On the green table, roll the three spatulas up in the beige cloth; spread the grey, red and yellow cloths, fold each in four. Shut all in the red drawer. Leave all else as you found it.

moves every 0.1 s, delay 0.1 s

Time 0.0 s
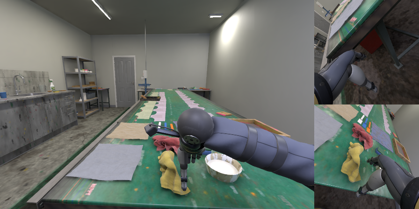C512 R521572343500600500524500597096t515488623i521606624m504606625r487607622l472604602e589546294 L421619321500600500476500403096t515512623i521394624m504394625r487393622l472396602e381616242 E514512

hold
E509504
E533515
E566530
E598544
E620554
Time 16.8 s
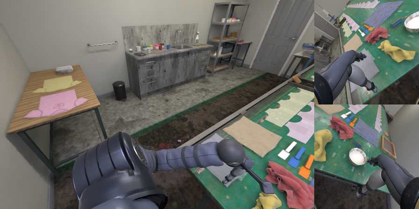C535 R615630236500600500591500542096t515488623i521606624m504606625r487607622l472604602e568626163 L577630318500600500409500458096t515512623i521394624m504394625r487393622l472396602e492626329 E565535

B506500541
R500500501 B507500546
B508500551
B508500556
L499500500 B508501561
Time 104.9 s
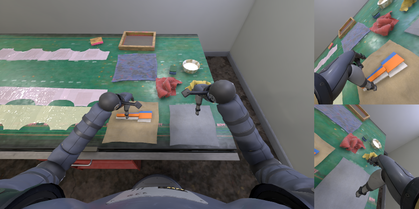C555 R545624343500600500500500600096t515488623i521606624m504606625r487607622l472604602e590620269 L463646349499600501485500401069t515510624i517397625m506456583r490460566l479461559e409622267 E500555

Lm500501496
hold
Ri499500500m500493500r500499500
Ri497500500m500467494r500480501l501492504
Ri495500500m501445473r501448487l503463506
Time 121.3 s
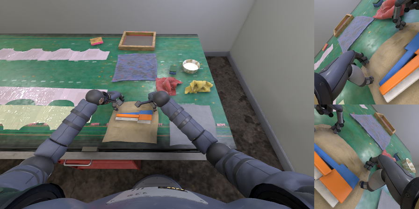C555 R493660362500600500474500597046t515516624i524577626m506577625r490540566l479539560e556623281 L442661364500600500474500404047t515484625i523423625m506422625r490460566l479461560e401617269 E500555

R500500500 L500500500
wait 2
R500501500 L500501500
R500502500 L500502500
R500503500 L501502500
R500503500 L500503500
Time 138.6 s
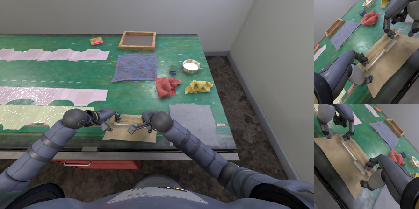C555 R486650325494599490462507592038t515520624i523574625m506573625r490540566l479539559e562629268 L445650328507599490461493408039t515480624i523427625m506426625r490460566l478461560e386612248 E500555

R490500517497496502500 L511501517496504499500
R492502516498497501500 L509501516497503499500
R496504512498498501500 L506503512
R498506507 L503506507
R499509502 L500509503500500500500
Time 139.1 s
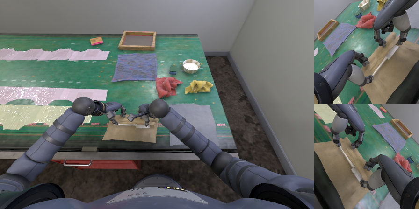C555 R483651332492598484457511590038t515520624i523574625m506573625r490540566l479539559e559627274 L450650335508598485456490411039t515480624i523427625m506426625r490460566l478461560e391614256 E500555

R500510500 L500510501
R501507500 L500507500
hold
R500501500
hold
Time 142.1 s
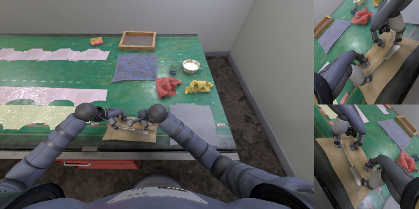C555 R482655327494598480457516589028t515525624i523568625m506569625r490540566l479539559e558628271 L451655329506598480455484412031t515476624i523430625m506431625r490460566l478461560e390614253 E500555

R498500503495500497500t500504500i500495500m500496500 L502500503495500502500t500497500i500504500m500505500
R498499504495499498500t500504500i500495500m500495500 L502500504495500502500t500496500i500504500m500505500
R498500504495499498500t500504500i500495500m500495500 L502500504496501502500i500504500m500505500
R498500504495499498500t500505500i500495500m500495500 L502500504496501502500t499496500i500504500m500505500
R498499504495499498500t499505500m500495500 L502500504495501503500t499496500i500504500m500504500
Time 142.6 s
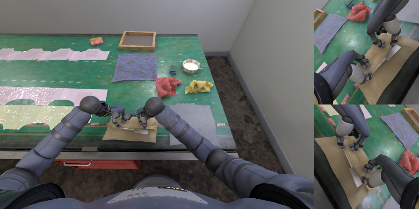C555 R481655329499596470457526586014t516531625i523560626m506561625r490540566l479539559e554626276 L452655331502596471455475414018t516471624i523437625m506439625r490460566l478461560e393615260 E500555

R498499504496500497500t499503500i500499500m500499500 L502500504495501503500t500496500i500504500m500503500
R498500503496500498500t500505498i500496499m500497499r500500499 L502500503496501502500t500496500i500504500
R499500502497499499500t500502500i500499500m500499500r500500501 L501500502t500496500i500503500
Rt500504499i500498499m500498499r500500499 L500500501499500500500t500498500i500501500m500502500
Rt501507498i499497499m500497499r500500497l500501498 Lt501493498i500503499m500505498r500500499l500500498
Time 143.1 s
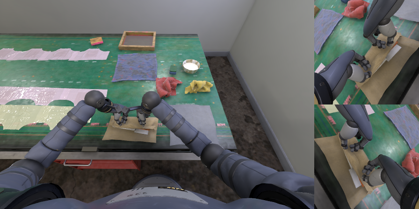C555 R480655331503593463457535583003t515538624i524555625m506556625r490540566l479539559e550623280 L452655332497593464455467417007t515465624i523443625m506444625r490460566l478461560e396615266 E500555

Rt500499500i500501500m500500501r499500500l500500501 Lt500498500i500501500m500501500r500500501l501500500
Rm500501501r500500501l500500501 Lm500498500r500500501
R500500500503501501500r500500502 L500500499503499499500r500500501l500500501
R501500499506501503500t500498501 L500500498505499498500
R501501498508501504500 L499500498508499497500
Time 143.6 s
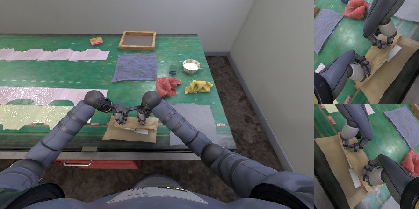C555 R480655331502593464457533584003t515538624i523556625m506556625r490540566l479539560e551624280 L452655332498594465455468417003t515462624i524444625m506444625r490460566l479461560e395615265 E500555

R501501497510502505500 L499500498510498495500
R502501497511502505500 L499500497511498495500
R501501497511502505500 L499501497511498495500
R501501498511502505500 L500501497511498495500
R501501498511501505500 L500501498511498495500
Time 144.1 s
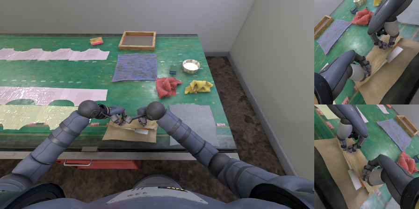C555 R480656330492598485458511590004t515537624i523556625m506556625r490540566l479539560e559629270 L452656332508598484456490411004t515462624i523444625m506444625r490460566l478461560e391615252 E500555

R502501498509501505500 L499501498509498496500
R501501498507501504500 L499501498507499497500
R500501499504501502500
hold
hold
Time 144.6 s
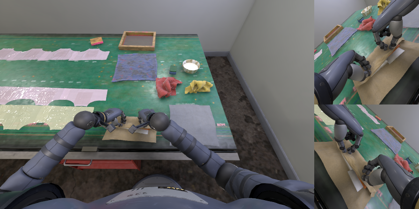C555 R480656330485599498459496591004t515537624i523556625m506556625r490540566l479539560e562630265 L452656331514599497458503409004t515462624i523444625m506444625r490460566l478461560e389615245 E500555

hold
R501500501t500497500i500504500m500504500 L501500500500499500500t500504500i500496500m500496500
R501500501499501499500t500488500i500512500m500512500 L500501501t500512500i500488500m500488500
R501500501t500480500i500519500m500518500 L500501501499499501500t500520500i500484500m500482500
R500500501499501499500i500516500m500516500 L500500502499498501500i500484500m500484500
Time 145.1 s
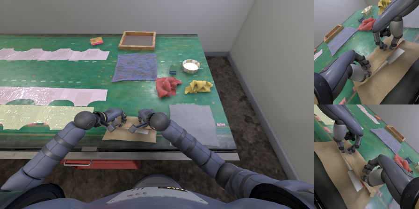C555 R481657330486599497460497591012t515533624i523560625m506561625r490540566l479539560e562630265 L452656332514599497459503409012t515466624i523439625m506439625r490460566l478461560e390615245 E500555

R500500501499501499500
R501500501500501499500 L500501501499499501500m500495500
R501500501500502498500 L500501501499499502500
R501501501499502498500 L500501501499499501500
R500501501499501499500 L500501501499499501500m500500501
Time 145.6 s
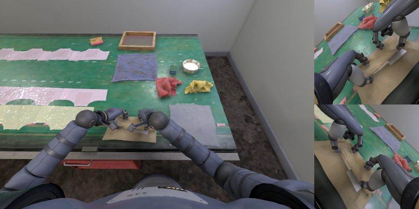C555 R481657331488599496462499592045t515517624i524576625m506577625r490540566l479539560e560630265 L452657332512599496461501408045t515483624i524424625m506423625r490460566l478461560e391616247 E500555

R500500501499501499500 L500501501499498501500
R501500501499501499500 L500501501
R501501502499501499500 L500501501499499501500
R500501501499501499500 L499502501499499501500
R500500501499501499500 L499502501499499501500
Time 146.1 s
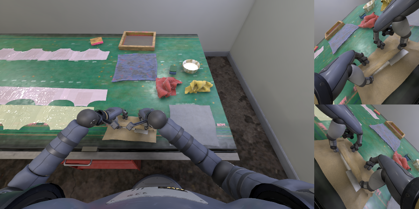C555 R481657332490599495464501593045t515517624i523576625m506577625r490540566l479539560e559630267 L452657333510599495463499407045t515483624i524424625m506424625r490460566l478461560e392617248 E500555

R501500501499501499500 L499502501499498501500m500498501
R501500501499501499500 L500502501499498501500
R500500501 Lm499498501
hold
hold
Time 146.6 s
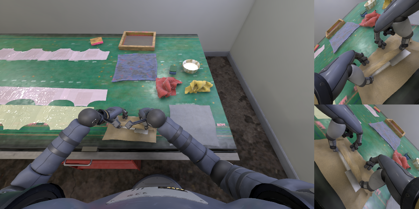C555 R482657332492599493466504594045t515517624i523576625m506577625r490540566l479539560e558630267 L452657334509599495466498406045t515483624i524424625m506424625r490460566l478461560e393617248 E500555

hold
hold
R499498501499502502500t500509500i500493500m500493500 L499500501497499499500t500492500i500507500m500507500
R497495503498503504500t500513500i500489500m500488500 L497498503496497497500t500488500i500512500m500512500
R495493504497505505500t500513500i500489500m500488500e496498503 L496496505495496495500t500489500i500512500m500513500
R493492504497506506500t500511500i500489500m500489500e500497507 L496494505496495494500t500490500i500511500m500511500
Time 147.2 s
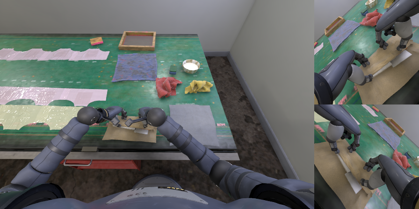C555 R481656333487599491469504595027t515526625i524568625m506568625r490540566l479539560e557630267 L451656334513599491468495405028t515475624i524432625m506432626r490460566l478461560e393617249 E500555

R493495503498507507500t501506499i500497500m500497499r500500499l500500499e503497507 L496495505497495494500t500497500i500505500m500506500
R494499502499507507500t500501500i500498500m500497500r500499500l501500500e501500501 L496498503498495494500t500497500i500504500m500504500
R494500501500508506500t500502499i500499499m500498499r500499500 L496499503500494494500i500501500m500501500
R494500501501508506500t501510497i499494498m500494498r500500498l500501499 L496500503501494494500t501493498i499504499m500504498r500500499l501500499
R494500500502508506500t500501500i500499500m500499500r500501500l500501500 L496500502502494494500t500497500i500501500m501500500
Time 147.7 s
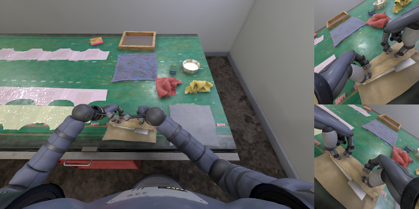C555 R476654334473596493483503598008t516536623i523560624m506559624r490540565l479539559e556630267 L449654337526596490479495402011t515467624i523441625m506441625r490460566l479461560e393617248 E500555

R494500500503509506500t500506498i500498500m500498499r500501499l500500499 L496501501503494494500t500496499i500502499m500502499
R494500500505510506500t499495502i501501502m500502502r500500501l500499501 L496500501505494494500t500492498i500504499m500504499r500500497l500500498
R494500499506510505500t500501500i500501500m500499500 L496500501505494495500t499501500i500499500m500499500r500500501l500500501
R494500499505509504500t501507498i499497499m500496499r500500498l500500498 L497500500505495496500r500500501l500500501
R496500499504507502500t500497501i500499500m500501500r500500501l501500500 L498500500504496497500
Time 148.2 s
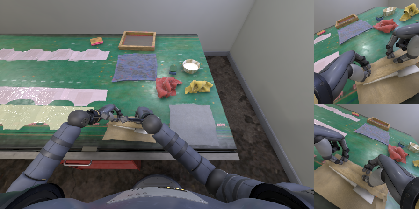C555 R473654335464593505499495600006t515537623i524559625m506558625r490540566l478539559e553632260 L448654338536593500489504401004t515462623i523443625m506443625r490460565l479461559e394618242 E500555

Ri500500501m500502501r500500501 L499500500502497499500t500502501
R500500500501501500500 L500500500501499500500
Ri500501500l500500501
hold
R500501500
L500501500
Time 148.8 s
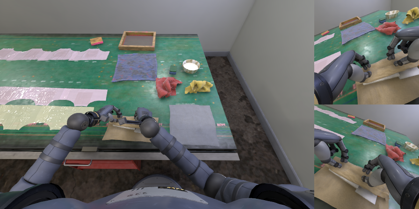C555 R472654335463592510504491600010t515534625i523559625m506559625r490540566l479539560e551632257 L447654338538592504492507401010t515465624i523441625m506441625r490460566l479461560e395619238 E500555

R500502500 L500502500501499500500
R500504500 L501503500502499499500
R500504499 L501503499502499499500
R500504499500500501500 L500504499502499500500
R500504500 L500504500502499500500
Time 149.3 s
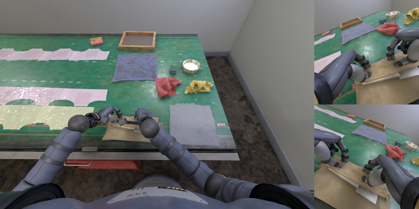C555 R472655335463592509504492600010t515534625i523559625m506559625r490540566l479539560e551632256 L447656338539592506493510401010t515465624i523441625m506441625r490460566l479461560e396620237 E500555

R501504500 L500503500
R501504500 L500503500501500500500t500501500
Rt499500500
Rm500502501 Lt499502500
Lt498503501
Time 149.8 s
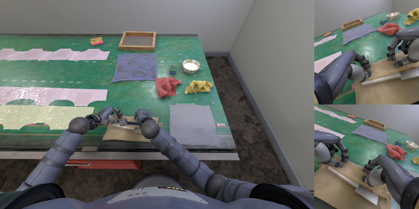C555 R472656335462592510504491600009t516534624i523559625m506558624r490540566l479539560e551633256 L447657338539592509494512401009t516464624i523441625m506441625r490460566l479461560e396620236 E500555

Rm500503502
Lt498503501
Rm500503502
hold
Rm500500499
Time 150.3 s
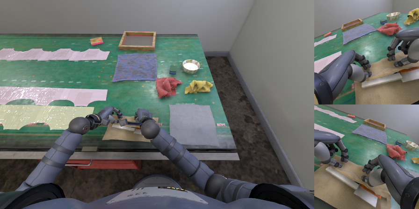C555 R472656335462592510504491600010t515535624i523559625m506560626r490540566l479539560e551633256 L447657338539592509494512401010t515465624i523441625m506441625r490460566l479461560e396620236 E500555

Rm500499499
Rt499498500
hold
Lt498503500
Rt498498500
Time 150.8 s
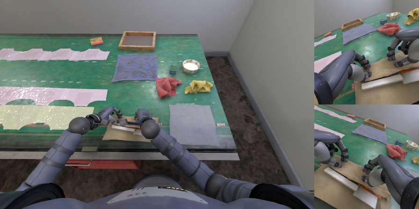C555 R472657335462592509504492600010t515535624i523559625m506560625r490540566l479539560e551633256 L447657338539592509494512401010t515466624i523441625m506441625r490460566l479461560e396620236 E500555

hold
Rt498498501 Lt498502501
hold
hold
hold
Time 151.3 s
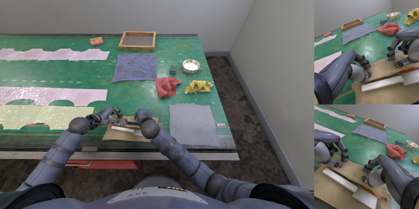C555 R472657335462592509504492600010t515534624i523559625m506560625r490540566l479539560e551633256 L447657338539592509494512401011t515466625i523441625m506441625r490460566l479461560e396620236 E500555

hold
Lt498501500
Rt499492500i500506500m500506500 L501502500501499500500t498508500i500494500m500494500
R499502500502500500500t499482499i500514500m500514500 L501502499503498500500t498518499i500485500m500486500
R499502499504501499500t499478499i500515500m500515500 L500503499505498499500t498522499i500485500m500485500
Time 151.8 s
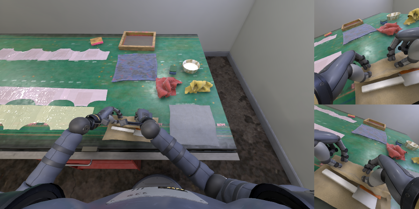C555 R472657335462592509504492600012t515533624i523561625m506561625r490540566l479539560e551633256 L447657338539592510494513401013t515467624i523440625m506439625r490460566l479461560e397620235 E500555

R500502498504501499500t499482499 L500503499506498499500t499520499
R500502498503501500500t499486499 L500503498504498500500t499516499
R500503499502501500500t499491500m500501500 L500504498503499500500t498513500
L500505499502499500500t498510501
R499504499501500499500t498496501 Lt498507501
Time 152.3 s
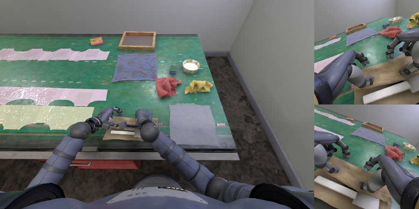C555 R472657335463592516506486599048t516513623i523576625m506576625r490540566l479539560e551633254 L447656338539590519498522402046t516486623i523425625m506424625r490460566l479461560e399621230 E500555

R499504498t498498501 L501506498499500500500t497506501
R499505497500500500500t497499501 L501506497498501500500t497505501
R499505496499500500500t497500501 L500506497497501500500t497505501
R499505496t497500501 L500506496497501501500t497505501
R499505496499499499500t497500501 L500505495496502501500t497505501
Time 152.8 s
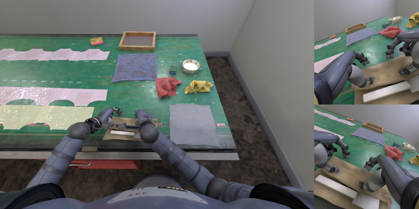C555 R472656334463592515506486599046t516515624i523576625m506576625r490540566l479539560e551633253 L447656337539590517498519402045t515484624i523425625m506424625r490460566l479461560e398621231 E500555

R500505495498499499500 L500505494494503501500t497505501
R500505495498499500500 L500505495494502501500t497505501
Rt496497501 L500503498497501500500
Rt496496501 Lt500497500
R500504498500500499500t496495500 Lt502494500
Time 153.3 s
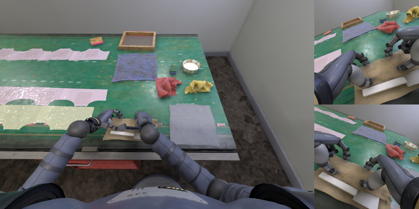C555 R472657331462592512505489599041t516520625i523576625m506576625r490540566l479539560e551633252 L447658334538592508494511401049t513488625i523425625m506424625r490460566l479461560e396619232 E500555

R500505499 L500499501
Rt495495500 Lt502494499
Rt495495500 Lt501495499
L500500502t501495499
L500500502
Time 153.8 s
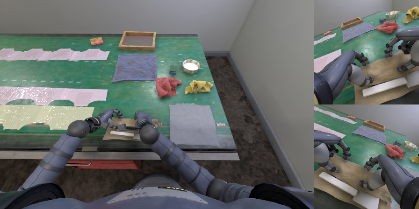C555 R471657331463592512505489599043t516518625i523576625m506576625r490540566l479539560e551633252 L447657335538592508494511401043t515482624i523425625m506424625r490460566l479461560e396619233 E500555

Rt495496500
hold
Rt494497500
Rt494498500 Lt500498500
Rt494499500
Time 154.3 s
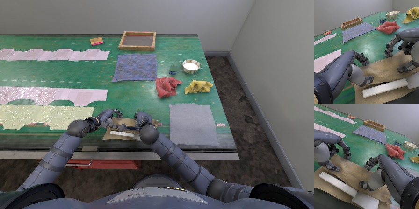C555 R471657331463592512505489599044t516516625i523576625m506576625r490540566l479539560e551633252 L447657335538592508494511401042t515481624i523425625m506424625r490460566l479461560e396619233 E500555

R501505501 L500501502
R501505503 L500500504
R501505506t494501499 L500500507
R502505509 L500501508
R502505510t495504499e502498508 L500501509t499500500
